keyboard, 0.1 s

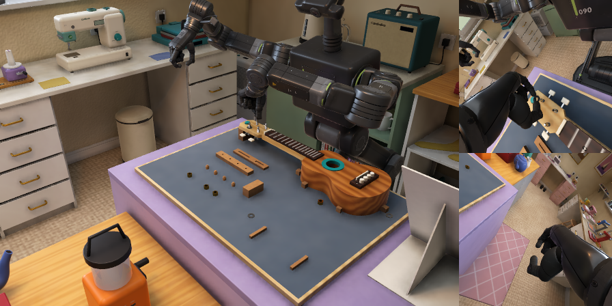R -176 507 1490, 0 100 0, -76 0 -65, 10, tips 18 29 107, 18 65 107, 6 44 74, -10 40 66, -22 39 59. L 81 587 1223, -1 100 -1, 19 0 -98, 5, tips 17 -33 106, 18 -60 108, 6 -45 63, -10 -43 56, -22 -42 51. Base. Camera 686, 0 51 86, 100 1 0

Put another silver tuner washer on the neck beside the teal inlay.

L> f1 x5 thumb 0 2 1 index 0 -1 0
